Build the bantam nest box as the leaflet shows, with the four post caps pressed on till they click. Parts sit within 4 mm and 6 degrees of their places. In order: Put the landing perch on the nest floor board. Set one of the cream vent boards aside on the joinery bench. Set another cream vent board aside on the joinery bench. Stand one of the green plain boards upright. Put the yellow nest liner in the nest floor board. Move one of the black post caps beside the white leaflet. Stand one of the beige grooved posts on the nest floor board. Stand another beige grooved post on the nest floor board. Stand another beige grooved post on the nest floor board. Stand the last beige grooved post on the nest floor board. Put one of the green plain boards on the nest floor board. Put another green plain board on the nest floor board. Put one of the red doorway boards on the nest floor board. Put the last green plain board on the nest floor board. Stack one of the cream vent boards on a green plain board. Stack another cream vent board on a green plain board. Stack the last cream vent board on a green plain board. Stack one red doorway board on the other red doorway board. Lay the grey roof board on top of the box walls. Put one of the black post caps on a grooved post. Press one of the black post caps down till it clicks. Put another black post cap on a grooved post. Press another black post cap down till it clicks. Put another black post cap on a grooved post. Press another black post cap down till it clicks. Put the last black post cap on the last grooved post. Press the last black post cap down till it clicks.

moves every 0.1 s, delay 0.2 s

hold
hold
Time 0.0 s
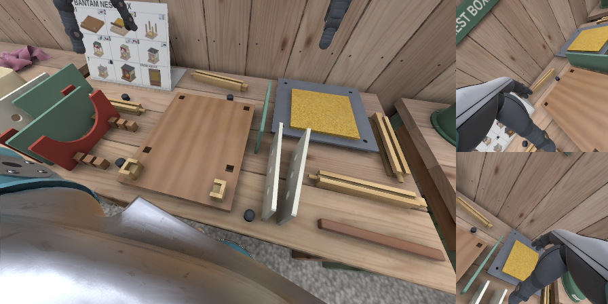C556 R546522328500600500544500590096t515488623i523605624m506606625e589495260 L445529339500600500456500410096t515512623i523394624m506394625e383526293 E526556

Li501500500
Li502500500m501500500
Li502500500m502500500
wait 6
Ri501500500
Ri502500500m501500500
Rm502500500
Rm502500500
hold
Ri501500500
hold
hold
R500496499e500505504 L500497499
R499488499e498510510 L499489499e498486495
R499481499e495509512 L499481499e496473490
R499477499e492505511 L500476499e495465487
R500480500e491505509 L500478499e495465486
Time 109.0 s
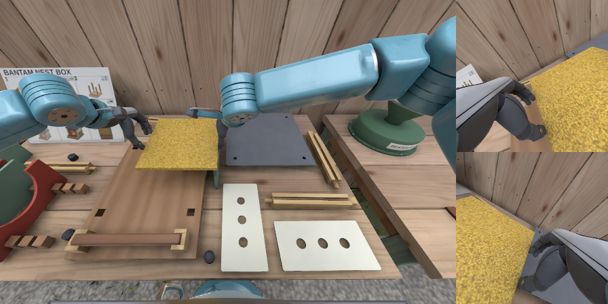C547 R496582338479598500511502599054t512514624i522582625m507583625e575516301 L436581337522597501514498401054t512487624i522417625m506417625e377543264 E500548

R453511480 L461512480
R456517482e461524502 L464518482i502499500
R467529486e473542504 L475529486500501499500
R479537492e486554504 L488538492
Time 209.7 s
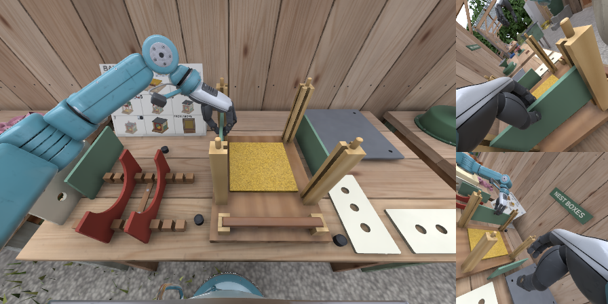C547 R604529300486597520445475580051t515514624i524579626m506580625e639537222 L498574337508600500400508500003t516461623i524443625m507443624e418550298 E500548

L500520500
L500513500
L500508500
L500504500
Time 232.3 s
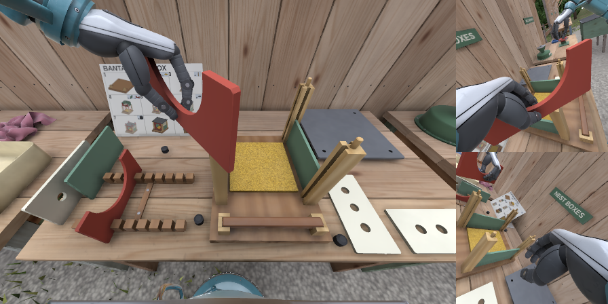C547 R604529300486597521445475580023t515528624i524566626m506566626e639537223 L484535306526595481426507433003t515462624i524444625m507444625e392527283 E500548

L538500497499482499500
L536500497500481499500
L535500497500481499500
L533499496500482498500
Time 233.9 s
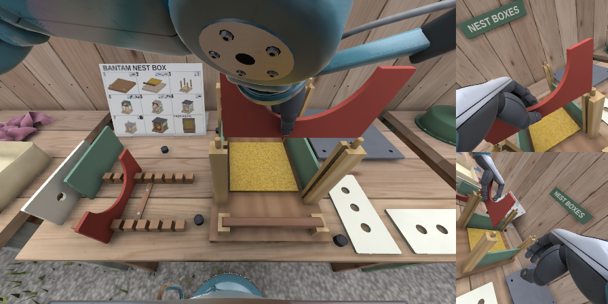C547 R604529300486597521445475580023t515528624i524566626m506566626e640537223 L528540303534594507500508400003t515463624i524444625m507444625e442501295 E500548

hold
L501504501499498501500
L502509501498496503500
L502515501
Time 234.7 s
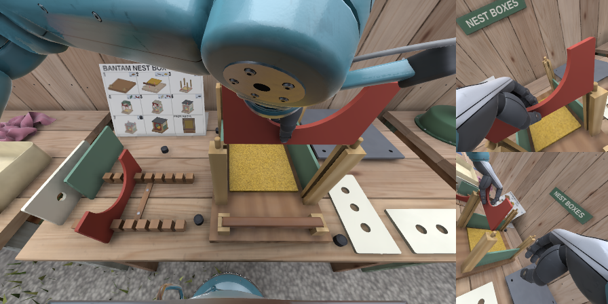C547 R604529300486597521445475580023t515528624i524566626m506566626e639537223 L528546304531595507503506400003t515462624i524444625m507444625e444503296 E500548

hold
hold
L500501500500499501500
hold
L501502500499499501500t503478491m499512494
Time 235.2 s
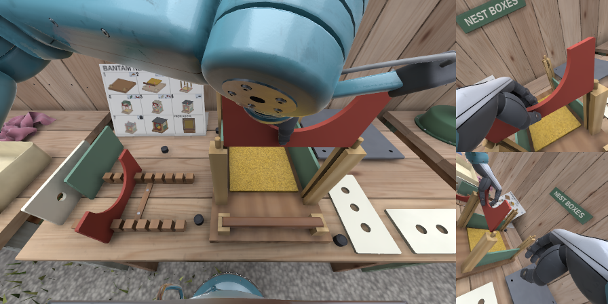C547 R604529300486597521445475580023t515528624i524566626m506566626e639537223 L528547304531595506503506400003t515462624i524444625m507444625e444503296 E500548

L500503500
L500503500
L500503500
hold
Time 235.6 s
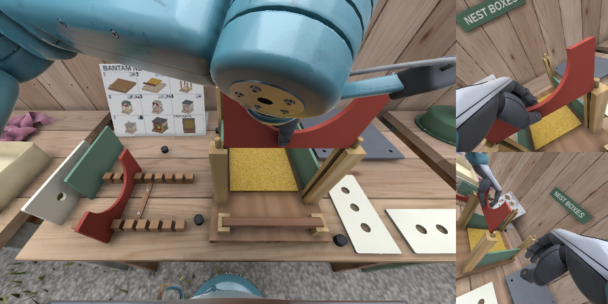C547 R604529300486597521445475580023t515528624i524566626m506566626e639537223 L528548304530595506504505400003t515463624i524444625m508444625e445503296 E500548

hold
hold
L500509499
L500519499e501506503
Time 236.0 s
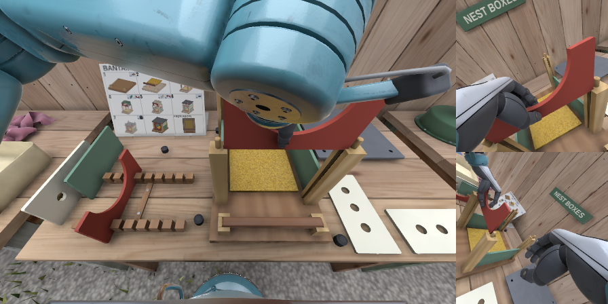C547 R604529300486597521445475580023t515528624i524566626m506566626e639537223 L528548304530595506504505400003t515463624i524444625m508444625e445504297 E500548

L500529500e501510505
L500534500
L500538500
L499539500
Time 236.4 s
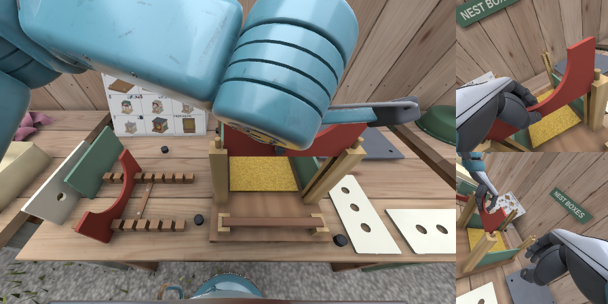C547 R604529300486597521445475580023t515528624i524566626m506566626e639537223 L528556304530595506504505400003t515463624i524444624m508444625e446506298 E500548

L499540500
L500539500e507519505
L500540499e506518505
L500539499
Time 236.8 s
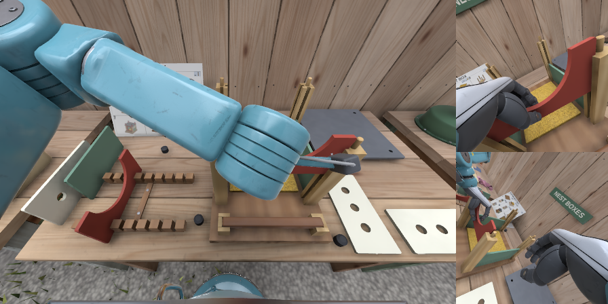C547 R604529300486597521445475580023t515528624i524566626m506566626e639537223 L528572304530595506504505400003t515463624i524444624m508444625e448515301 E500548

L500539500
L500539500
L499539500501501500500
L499537500t504478490i498510496m498513493e502535502
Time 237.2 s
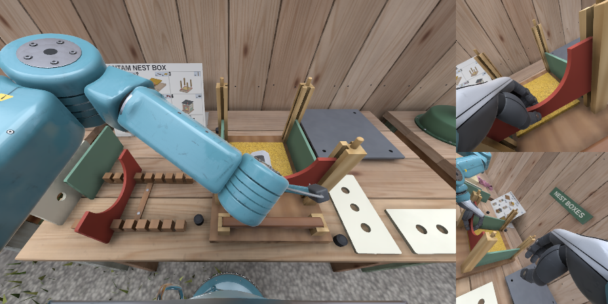C547 R604529300486597521445475580023t515528624i524566626m506566626e639537223 L528589303530595506504505400003t515463624i524444624m508444625e451524303 E500548

L500529500e500531501
L500521500
L500513500
L500509500e498512500
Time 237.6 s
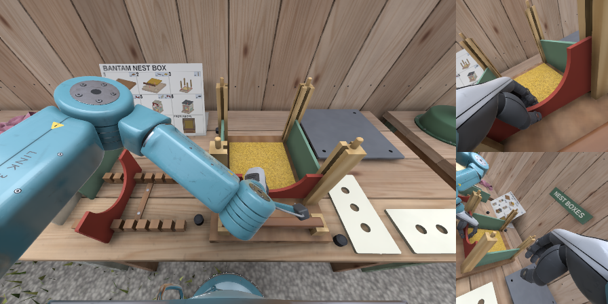C547 R604529300486597521445475580023t515528624i524566626m506566626e639537223 L528604303530595506503506400003t516463624i524444625m508444625e452537304 E500548

hold
L500502500
hold
hold
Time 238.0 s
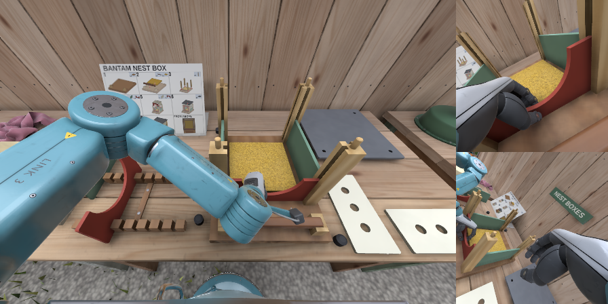C547 R604529300486597521445475580023t515528624i524566626m506566626e639537223 L528608303530595507503506400003t516463623i524444625m509445625e452542304 E500548

R500500500
Lt501489496i499505498m498507497
Lt499500500i500501500m500501500
Lt500501500i500499500m500499500
Lt500501500i500498500m501498500
Lt500501500i500497500m500498500
Lt500502500i500497500m500497500
Lt500503500i500497500m500497500
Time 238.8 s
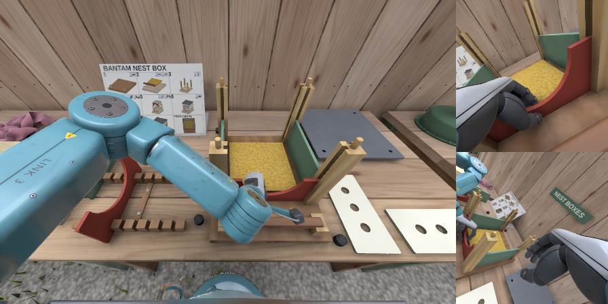C547 R604529300486597521445475580023t515528624i524566626m506566626e639537223 L528608303530595507503506400007t516465624i525443625m509443625e452542304 E500548

Lm500496500
Li500498500m499497500
Li499498501m498498500
L498494500t499501501
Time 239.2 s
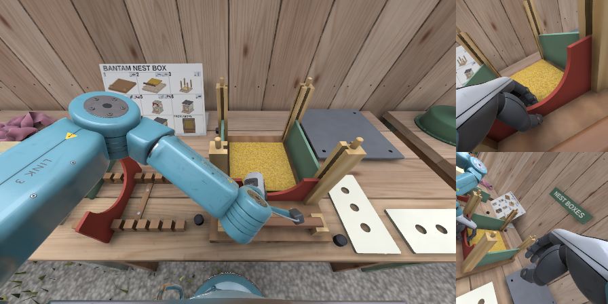C547 R604529300486597521445475580023t515528624i524566626m506566626e639537223 L528608303530595507503506400013t516468624i525440625m509439625e452542304 E500548

L495484499
L493471499
L493461499e489475501
L495453499e490470500
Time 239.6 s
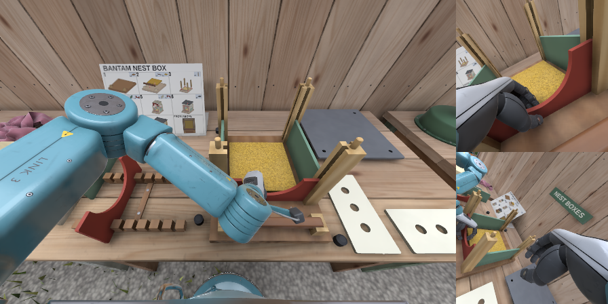C547 R604529300486597521445475580023t515528624i524566626m506566626e639537223 L527605303530595507503506400016t515469625i524437626m507437625e451540304 E500548

L497449499e492468498
L499446500e494469496
L500445500e493468495
L500445500e493469494
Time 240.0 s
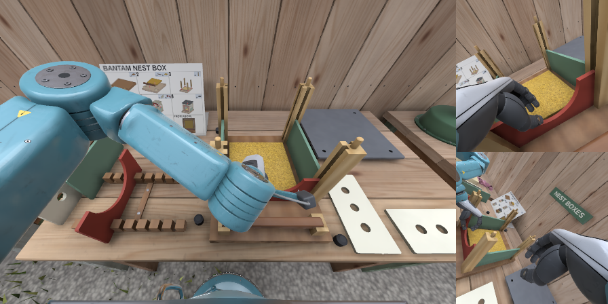C547 R604529300486597521445475580023t515528624i524566626m506566626e639537223 L525587303530595507503506400017t515469625i524438626m507437625e447529304 E500548

Re501501501 L500445500e494470492
L499445501500499500500e495471491
L496445501500498500500e493471490
L488449503499496501500e487467486
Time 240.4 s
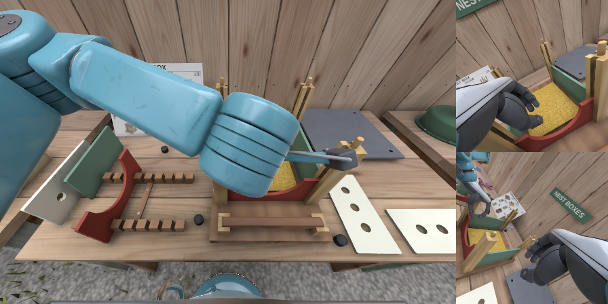C547 R604529300486597521445475580023t515528624i524566626m506566626e639537223 L525563303530595507503506400017t515469625i524438626m507437625e444515301 E500548

L478454506498493501500e479464482
L467465508498489502500e472468481
L457480511498485502500e469475481
L451496513498483503500
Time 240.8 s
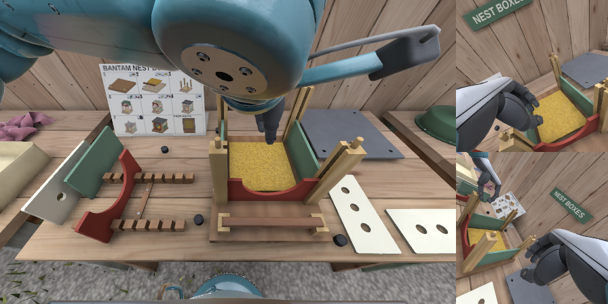C547 R604529300486597521445475580023t515528624i524566626m506566626e639537223 L520542304529596507509504401017t515469625i524438626m507437625e438502295 E500548

L449508513497483503500
L449515513497483503500e468498488
L450518513497482503500e469498487
L450518513498483503500e471505490
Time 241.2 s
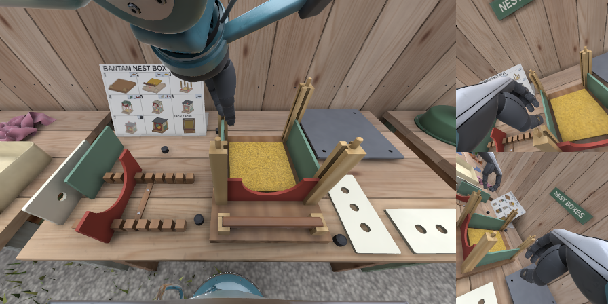C547 R604529300486597521445475580023t515528624i524566626m506566626e639537223 L501538309524597510531502405017t515469625i524438626m507437625e425497290 E500548

L450519513498483503500e472505489
L450519513497483503500e472503486
L451518512497483503500e475506488
L451519513497483503500e476512491
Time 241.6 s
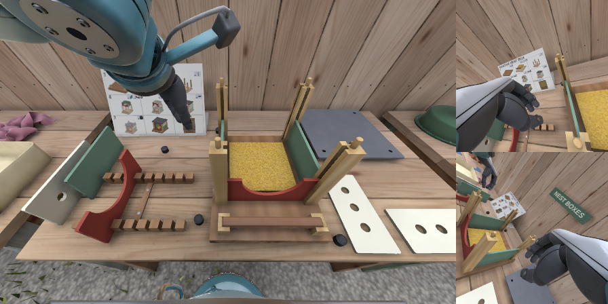C547 R604529300486597521445475580023t515528624i524566626m506566626e639537223 L479546314518598511554500416017t515469625i524438626m507437625e412498285 E500548

L451519514498483503500e477513491
L451519513498483503500e480508488
L451519513498483503500e481506487
L451518513497483503500
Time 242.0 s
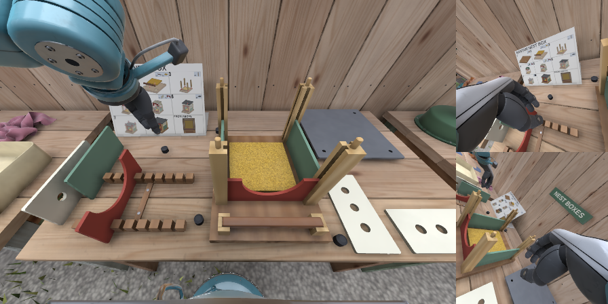C547 R604529300486597521445475580023t515528624i524566626m506566626e639537223 L458554320511599511573499432017t515469625i524438626m507437625e401502280 E500548

L450518513497483503500
L450519513497483503500
L451519513498483503500
L451519513498483504500e489511494
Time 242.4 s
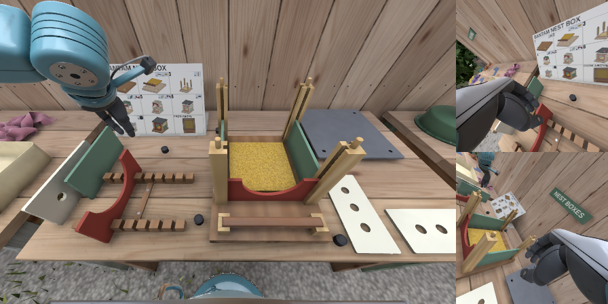C547 R604529300486597521445475580023t515528624i524566626m506566626e639537223 L437562325505600508587499452017t515469625i524438626m507437625e393506275 E500548

L451519513498483504500
L451518514498483503500
L451519514498484503500
L453520513498484503500
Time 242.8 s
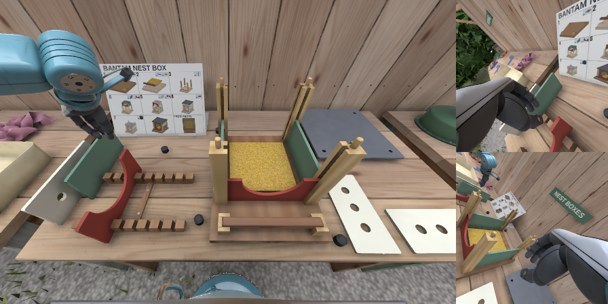C547 R604529300486597521445475580023t515528624i524566626m506566626e639537223 L416570330499600505597502475017t515469625i524438626m507437625e388512273 E500548

L456521511498485503500
L465521509499488502500
L477521506499493501500
L488516503500497501500
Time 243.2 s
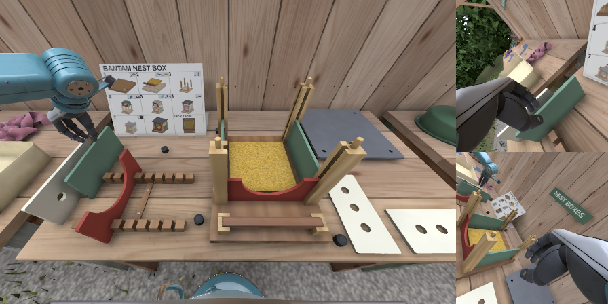C547 R604529300486597521445475580023t515528624i524566626m506566626e640537223 L396578335495600501600505498017t515469625i524438626m507437625e386518274 E500548

L496508501500499501500
hold
hold
hold
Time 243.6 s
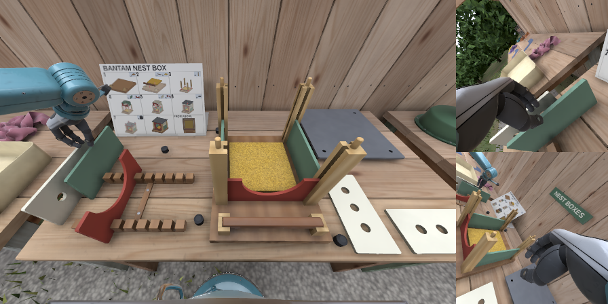C547 R604529300486597521445475580023t515528624i524566626m506566626e640537223 L389585337494600499600506505017t515469625i524438626m507437625e386521275 E500548

L500506501
L499512501
L499517501
L499517501
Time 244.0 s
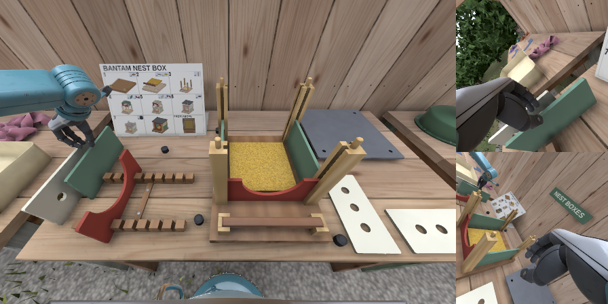C547 R604529300486597521445475580023t515528624i524566626m506566626e639537223 L389587337494600499600506504017t515469625i524438626m507437625e386522275 E500548

L499516500
L499513500
L500508500
hold
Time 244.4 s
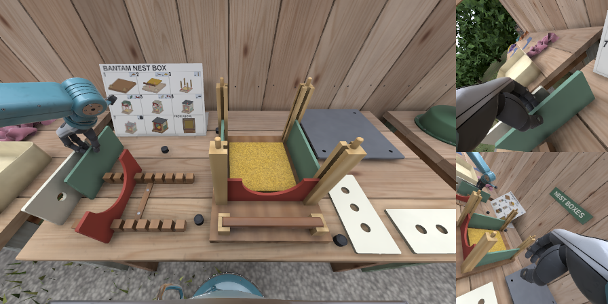C547 R604529300486597521445475580023t515528624i524566626m506566626e639537223 L389593337493600499600507504017t515469625i524438626m507437625e386525276 E500548

hold
Lt500496500i500504500m500503500
Lt500494500i500506500m500505500
Lm500505500
Lt500495499i500503499m499502499
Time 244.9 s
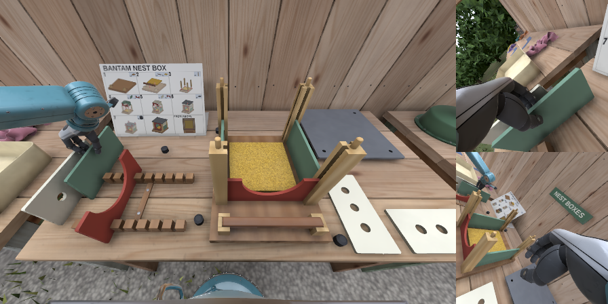C547 R604529300486597521445475580023t515528624i524566626m506566626e639537223 L389595337493600499600507504015t515468625i524438626m507438625e386526277 E500548

Lt501488496i499506498m499505498
Lt502480492i498510496m499508496
L500499500t503476490i497512495m499511495
L500494500
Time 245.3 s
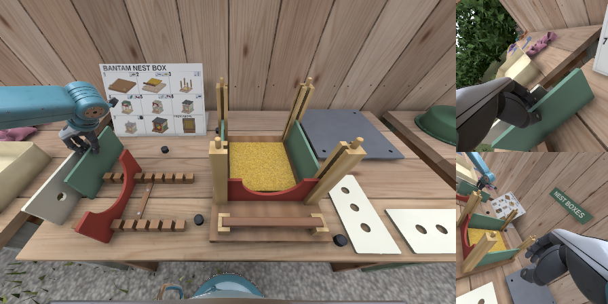C547 R604529300486597521445475580023t515528624i524566626m506566626e640537223 L389595337494600499600506504005t515462624i524443625m506442625e386526277 E500548

L500488500i498513495
L500484500e498490496
L500481499500501500500
L500481500
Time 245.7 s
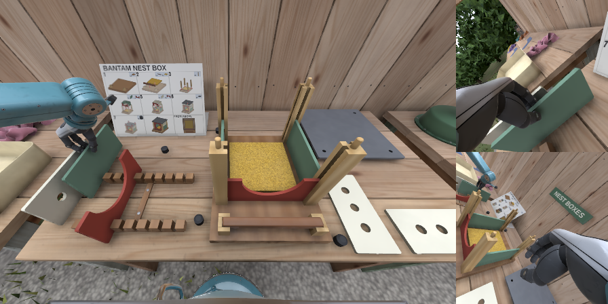C547 R604529300486597521445475580023t515528624i524566626m506566626e640537223 L389592337494600500600506505003t515462624i524444625m505443625e386525276 E500548

L500484500
L500491500
hold
L500499500
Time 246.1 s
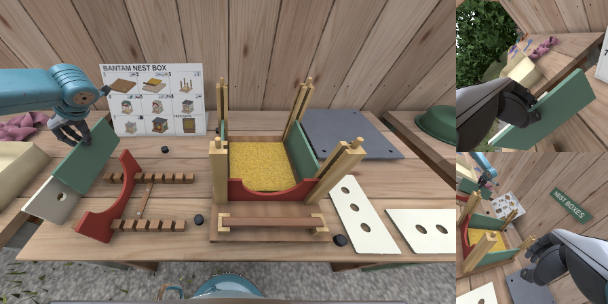C547 R604529300486597521445475580023t515528624i524566626m506566626e640537223 L389585337494600500600506504003t515462624i524444625m505443625e386522275 E500548

hold
hold
L500490500
L500478499
L500465497
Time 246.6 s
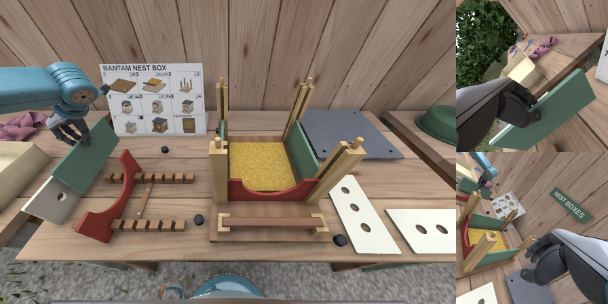C547 R604529300486597521445475580023t515528624i524566626m506566626e640537223 L389584337494600499600506504003t515462624i524444625m505443625e386521275 E500548

L500456494e499484492
L500451492e499480489
L500450489
L500451488
